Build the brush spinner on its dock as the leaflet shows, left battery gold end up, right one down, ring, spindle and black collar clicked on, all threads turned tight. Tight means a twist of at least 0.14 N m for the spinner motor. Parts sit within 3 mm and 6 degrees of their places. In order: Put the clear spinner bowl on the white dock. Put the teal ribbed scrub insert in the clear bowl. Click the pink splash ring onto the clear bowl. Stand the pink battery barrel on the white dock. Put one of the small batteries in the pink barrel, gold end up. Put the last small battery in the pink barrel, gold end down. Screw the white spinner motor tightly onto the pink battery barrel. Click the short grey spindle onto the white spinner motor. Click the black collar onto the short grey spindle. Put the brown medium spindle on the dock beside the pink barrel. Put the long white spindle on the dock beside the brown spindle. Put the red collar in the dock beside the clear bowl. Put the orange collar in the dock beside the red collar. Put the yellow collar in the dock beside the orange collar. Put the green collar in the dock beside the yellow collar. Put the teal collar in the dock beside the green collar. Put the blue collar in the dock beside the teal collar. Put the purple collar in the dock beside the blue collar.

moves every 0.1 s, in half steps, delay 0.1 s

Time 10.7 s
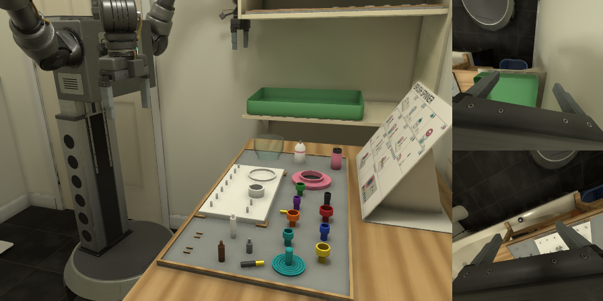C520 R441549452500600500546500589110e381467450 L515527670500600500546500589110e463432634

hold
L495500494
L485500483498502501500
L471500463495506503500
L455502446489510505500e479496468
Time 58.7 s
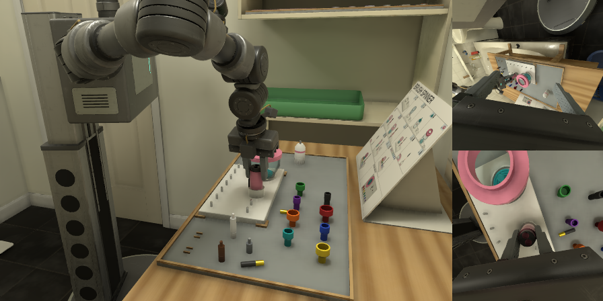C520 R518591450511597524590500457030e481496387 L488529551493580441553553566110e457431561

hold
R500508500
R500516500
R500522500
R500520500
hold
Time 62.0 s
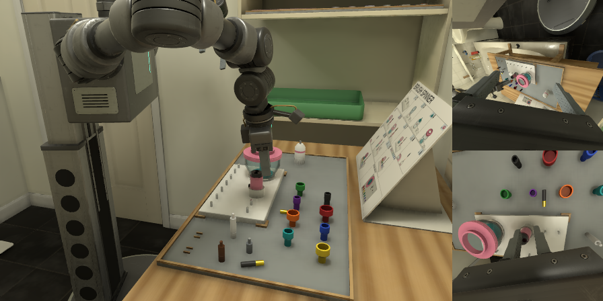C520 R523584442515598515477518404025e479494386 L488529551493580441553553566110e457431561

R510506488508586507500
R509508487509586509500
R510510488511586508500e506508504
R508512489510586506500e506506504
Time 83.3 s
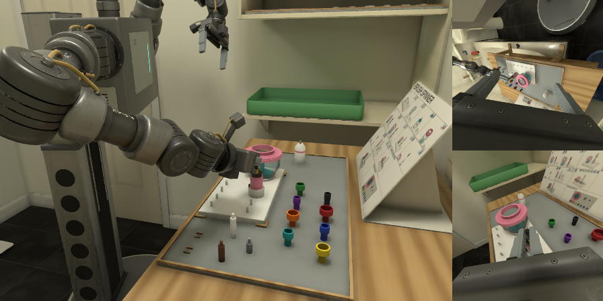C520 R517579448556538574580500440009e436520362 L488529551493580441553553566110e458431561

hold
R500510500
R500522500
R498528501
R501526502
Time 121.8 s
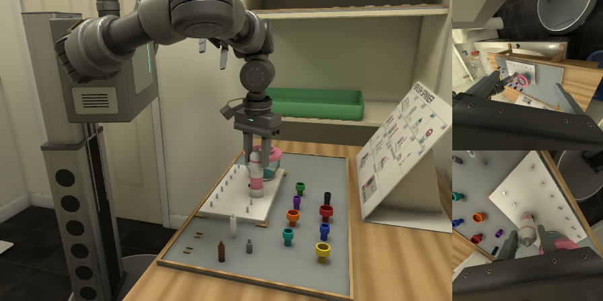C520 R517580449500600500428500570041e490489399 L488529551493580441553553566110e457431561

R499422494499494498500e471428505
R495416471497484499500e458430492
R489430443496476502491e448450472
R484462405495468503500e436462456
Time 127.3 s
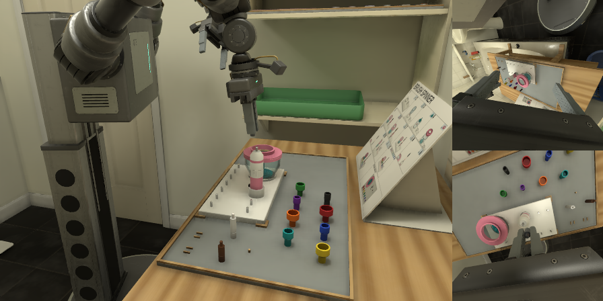C520 R515562449513599495468500405012e481470401 L488529551493580441553553566110e458431561

R502522504
R501514502
hold
hold
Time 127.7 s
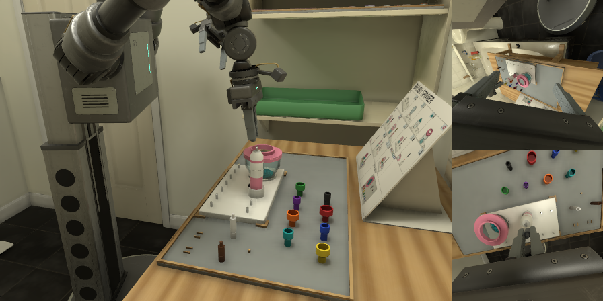C520 R515565449513599495470500405012e483472401 L488529551493580441553553566110e457432561

R500500500
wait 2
R509504500
R513508500
R513510500
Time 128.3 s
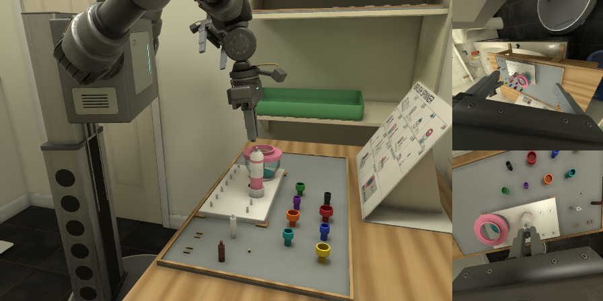C520 R516565449513599495470500405012e483473402 L488529551493580441553553566110e457432561

R507510501
R503512501
R500512500
R497512499
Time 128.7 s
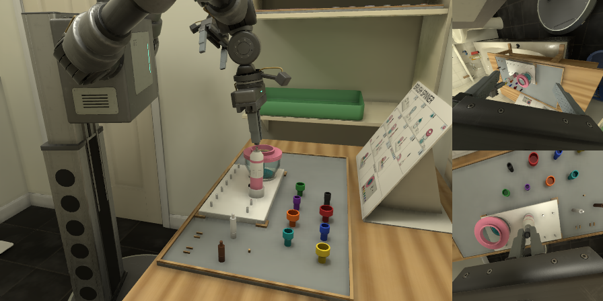C520 R518568449513599495470500405012e485474402 L488529551493580441553553566110e457432561

R500510500
R500508500
hold
hold
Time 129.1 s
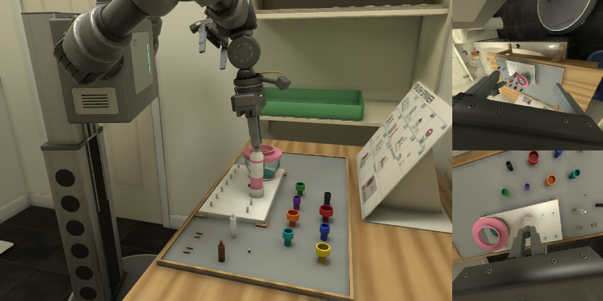C520 R518569449513599495470500405012e485475402 L488529551493580441553553566110e457432561

hold
R500506500
R500512500
R500514500
R500512500
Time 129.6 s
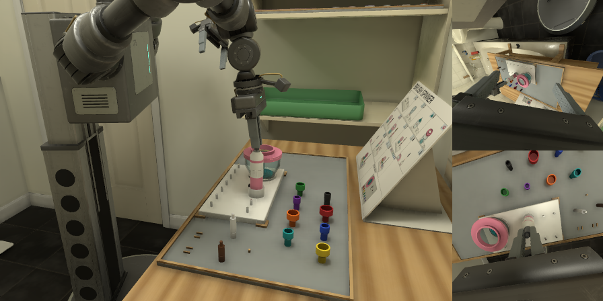C520 R518571449513599495470500405012e486476402 L488529551493580441553553566110e457432561

R500514500
R500518500
R501522497
R501526497
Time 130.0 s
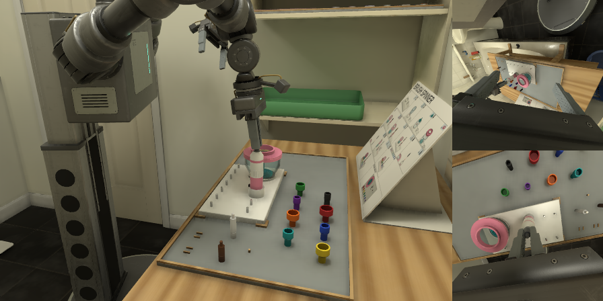C520 R518571450514599495470500405012e486477402 L487529551493580441553553566110e457431561

hold
hold
hold
R501516497
R500510496
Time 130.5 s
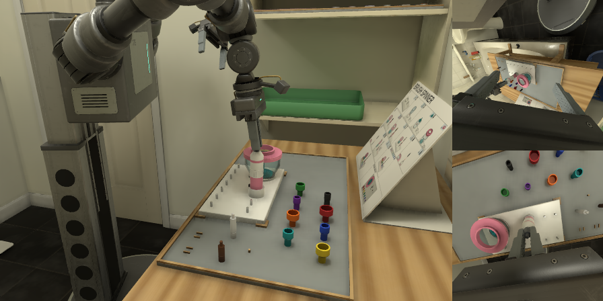C520 R518572449514599495470500405012e487477402 L487529551493580441553553566110e457432561

R499502498
R499496498
R500490500
R498486501
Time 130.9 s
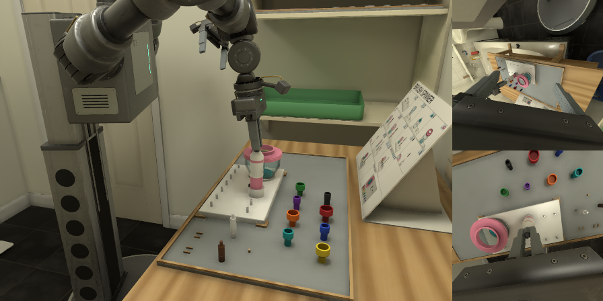C520 R518571449513599496470500405012e486477402 L488529551493580441553553566110e457432561

R498488501
hold
hold
hold
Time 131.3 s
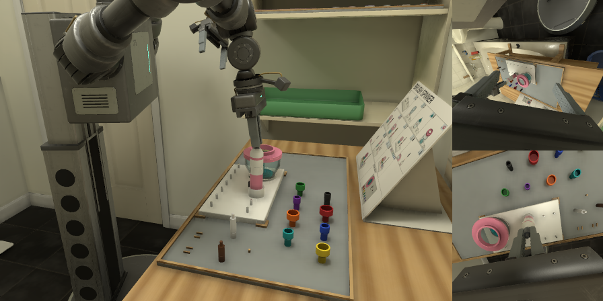C520 R518570449513599496470500405012e485476402 L488529551493580441553553566110e457432561

R498502501
R498506501
R498510501
R500510500
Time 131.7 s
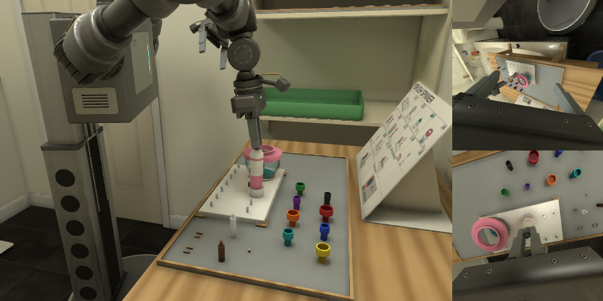C520 R518571449514599496470500405012e486477402 L488529551493580441553553566110e457432561

hold
R500502500500498500510
R498500501500500500508
R497500499500500500500
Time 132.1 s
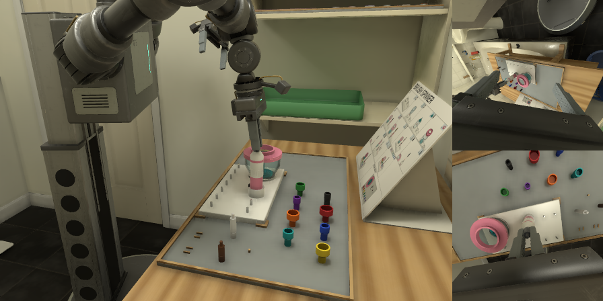C520 R518571449514599496470500405019e486477402 L488529551493580441553553566110e457432561

hold
hold
hold
hold
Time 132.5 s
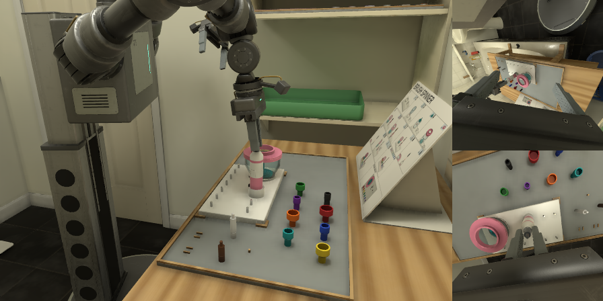C520 R517571449513599496470500405020e486477401 L488529551493580441553553566110e457432561

R501500502
hold
R500492500
R500480500e491482500
R510468497e487476502
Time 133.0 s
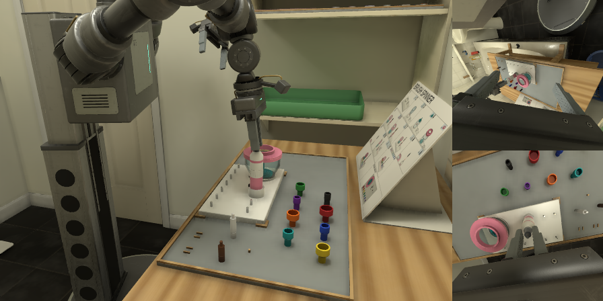C520 R518570449514599496470500405020e485476402 L488529551493580441553553566110e457432561

R527458496e489474505
R557462489501500502500e498486510
R586476484501500502516e513498518
R607504478502500504500e532516529
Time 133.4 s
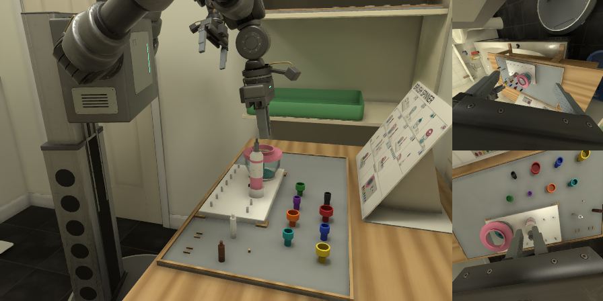C520 R527563447513599496470500405023e485473404 L487529551493580441553553566110e457432561

R614530477
R608556480501500502500
R602578480501500502500
R588592483501500502500e556584537
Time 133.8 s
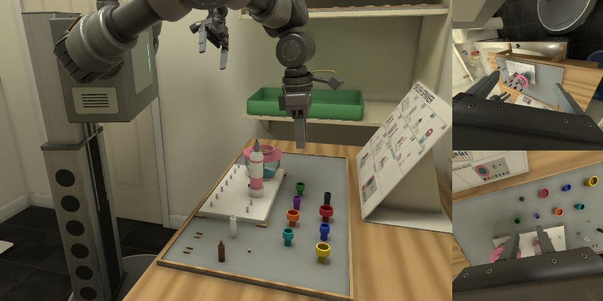C520 R549572443510599497470500405036e495481411 L488529551493580441553553566110e458431561

R572596484499500503500
R553592489
R535578494
R516564496e516560505
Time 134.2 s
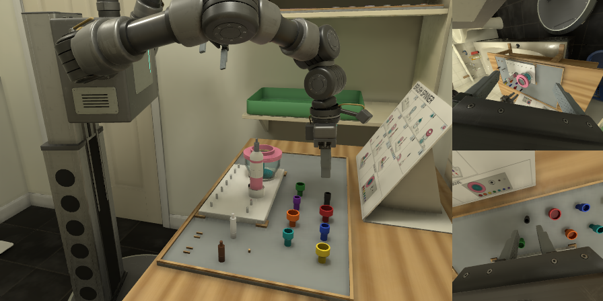C520 R560589441508600497470500405036e503496418 L488529551493580441553553566110e457431561

R506546499
R500532500
R500520500
R500510500
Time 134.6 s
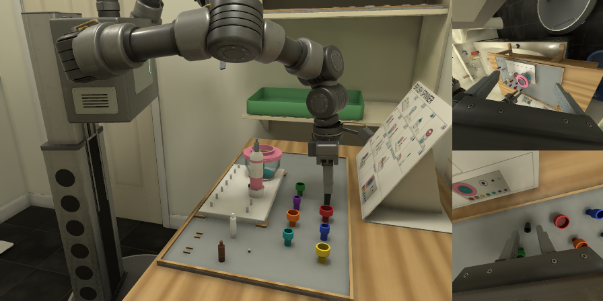C520 R561597441509600497470500405036e504502418 L488529551493580441553553566110e457431561

hold
hold
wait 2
R498514501501500502500
R498526501
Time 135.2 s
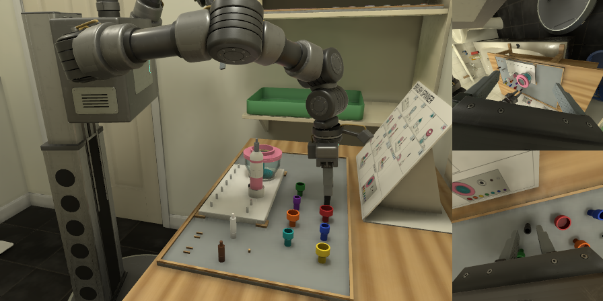C520 R561597441509600497470500405036e504503418 L488529551493580441553553566110e457431561

R498532501
R500524500
R500514500
hold
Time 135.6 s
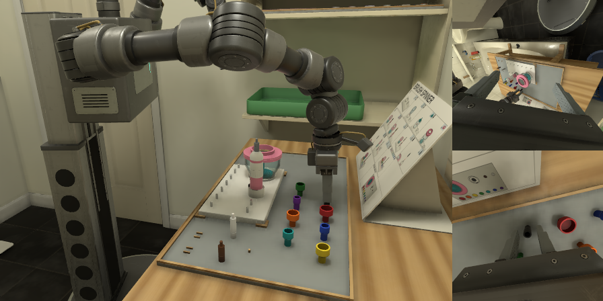C520 R561603441508600497470500405036e505507418 L488529551493580441553553566110e457431561

hold
R501498502500500500472
hold
R500500500
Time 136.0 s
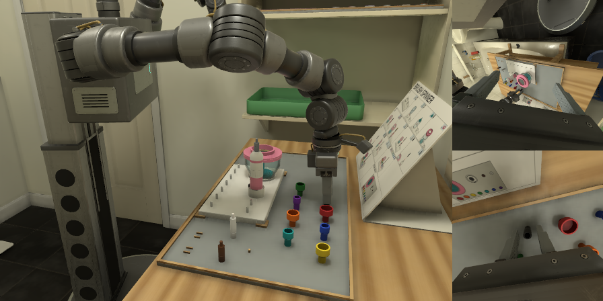C520 R561603441508600497470500405026e505507419 L488529551493580441553553566110e457431561

hold
hold
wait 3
R500488500
R500474500
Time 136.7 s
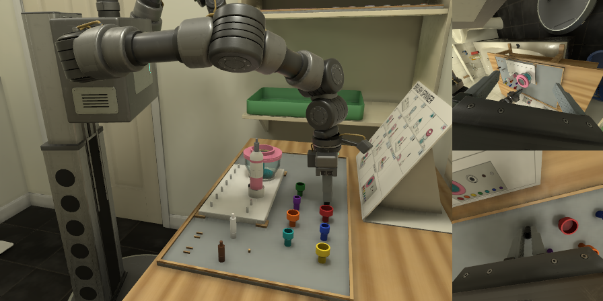C520 R561603441508600497470500405015e505506418 L488529551493580441553553566110e457431561

R498446501
R494426501
R487402504
R474392506500500500500
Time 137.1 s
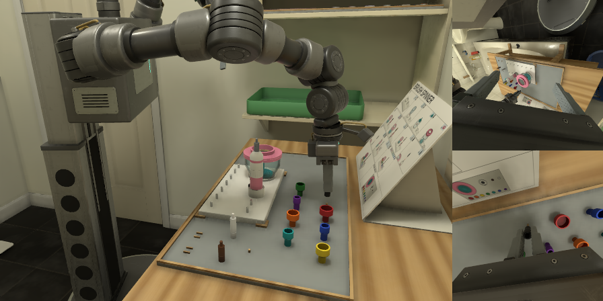C520 R560592441508600497470500405015e503498416 L488529551493580441553553566110e457431561

R456386511
R440388514e459422471
R428390518e453410477
R420396520e447410479
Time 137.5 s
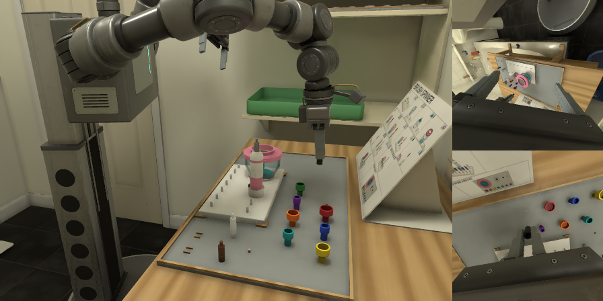C520 R551570443509600497470500405015e495483411 L488529551493580441553553566110e457432561

R411410522e443416479
R401432525e442430478
R394456526e448448477
R396476525
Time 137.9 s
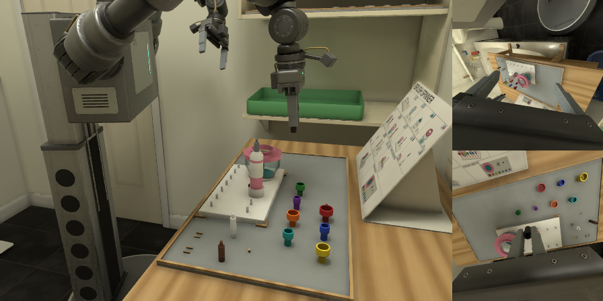C520 R534554447509600497470500405015e484468406 L488529551493580441553554566110e457432561

R412496521
R436512516
R465522511
R485526505
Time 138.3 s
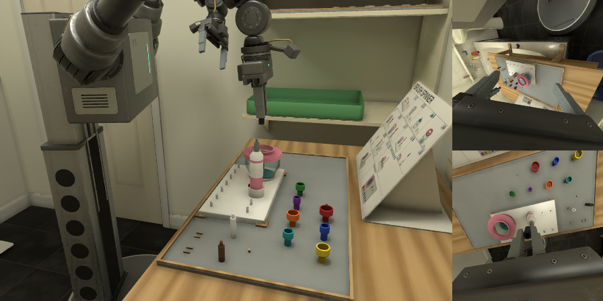C520 R518553451509600497470500405015e481468403 L487529551493580441553553566110e457432561

R496522502
R498516501
hold
hold
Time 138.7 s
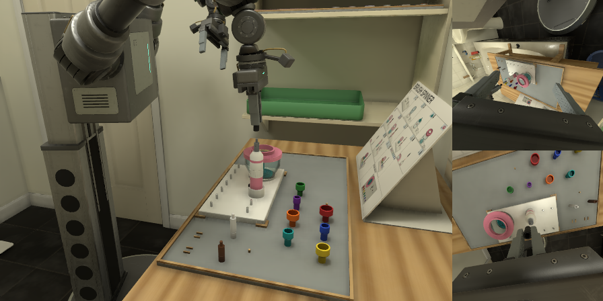C520 R517557451508600497470500405015e482469403 L488529551493580441553553566110e457432561

hold
hold
hold
R500504491
R501506484
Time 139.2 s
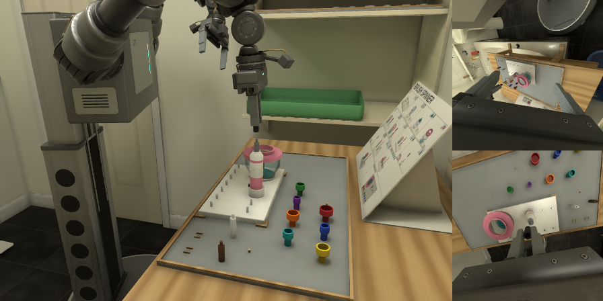C520 R517557451508600497470500405015e482470402 L488529551493580441553553566110e457432561

R499510485
R501512493
R499512498
R501512502
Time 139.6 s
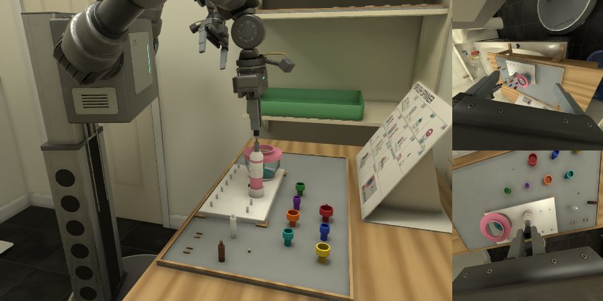C520 R517559449508600497470500405015e482471401 L488529551493580441553553566110e457432561

R500512500
R500512500
hold
hold
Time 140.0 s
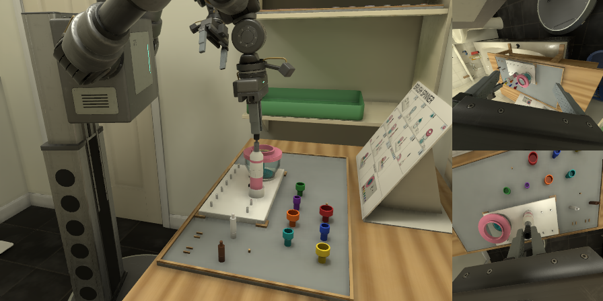C520 R517561449508600497470500405015e483473401 L488529551493580441553553566110e457432561

hold
R500506500
R500512500
R499516498
R500512500
